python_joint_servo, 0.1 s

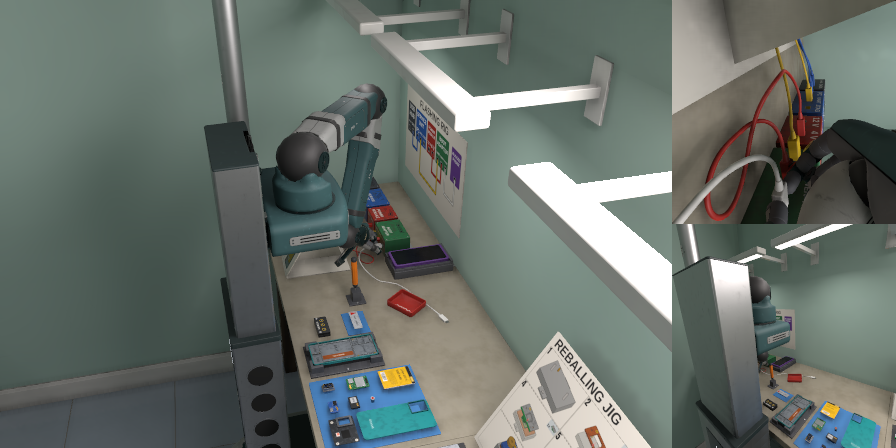R joints -49 82 127 -89 -53, 328 278 31, 70 7 -71, 2 99 12, 5, tips 19 33 106, 18 60 107, 6 45 62. Torso joints 810. Base. Camera -162 -1259 1095, 19 83 -52, 97 -24 -3
arm.servo_j([-0.849, 1.430, 2.223, -1.560, -0.926])
arm.gripper.move(0.005)
arm.move_thumb(0.019, 0.033, 0.106)
arm.move_index(0.018, 0.060, 0.107)
arm.move_middle(0.006, 0.045, 0.062)
torso.move(0.810)
base.move(0.000, 0.000, 0.000)

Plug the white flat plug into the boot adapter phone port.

arm.servo_j([-0.840, 1.430, 2.211, -1.551, -0.926])
arm.gripper.move(0.000)
arm.move_thumb(0.021, 0.055, 0.093)
arm.move_index(0.023, 0.041, 0.095)
arm.move_middle(0.006, 0.045, 0.063)
